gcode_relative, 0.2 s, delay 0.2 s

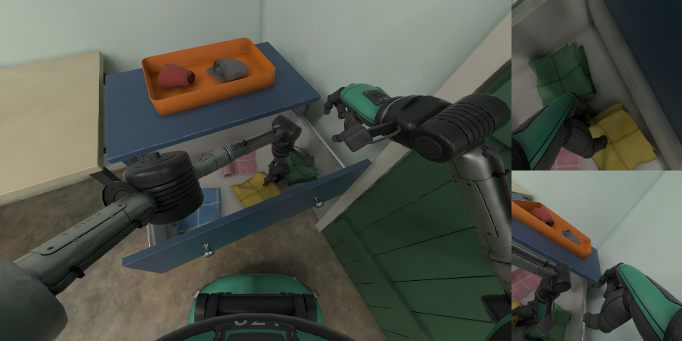R 486 -170 902, 35 9 -93, 90 22 37, 32, tips 15 14 124, 15 79 126, 6 43 74, -10 40 65, -22 40 59. L 487 -49 621, -40 54 -74, -40 62 67, 16, tips 15 -25 124, 15 -69 126, 7 -44 74, -10 -40 66, -22 -40 58. Base. Head 0 45. Camera 171 0 1200, 54 0 -84, 0 -100 0

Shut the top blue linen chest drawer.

T1 G91 G1 X0.0 Y0.0 Z0.0 A0.0 B0.0 C0.0 S32.1
T2 G91 G1 X2.3 Y-5.0 Z1.8 A-0.5 B-0.5 C0.0 S21.9
T2 M100 (little) 1.0 0.5 1.3
